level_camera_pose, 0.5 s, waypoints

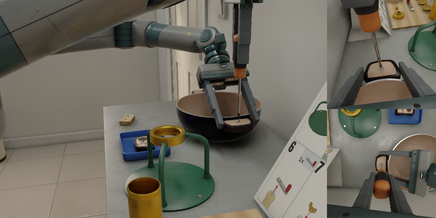R 171 141 762, 0 100 -1, -8 1 100, 29. L 169 298 767, 15 64 -75, -98 0 -20, 81. Base. Camera 383, -1 32 95, 100 4 0
R543535440500600499492501600029 L542574442515564425402500480081 B500500500

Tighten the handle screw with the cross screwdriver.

R543537440500600499503501600000 L542574442515564425402500481076 B500500499
